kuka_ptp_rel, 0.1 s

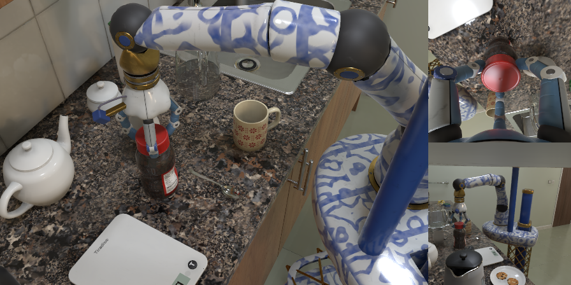R joints -101 39 -47 71 28 80 64, 204 514 157, 0 1 -100, 99 -13 0, 57, tips 0 -35 145, 33 19 146, -32 19 145. Torso joints 532. Camera -405 550 796, 65 -17 -74, -28 -96 -2

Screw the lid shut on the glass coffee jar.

PTP_REL {A1 -0.71, A2 0.25, A3 -0.95, A4 0.40, A5 0.29, A6 -0.36, A7 4.34}
GRIP(42.5)
